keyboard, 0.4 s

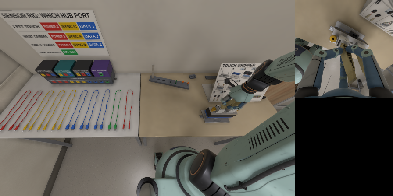R 468 515 281, 3 100 1, 100 -3 -5, 13, tips 0 -10 144, 14 6 146, -17 8 146. Base. Head 0 58. Camera 705, 0 85 53, 100 0 0

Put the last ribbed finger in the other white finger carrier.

> f3 x13 thumb 0 -1 1 middle 1 1 0
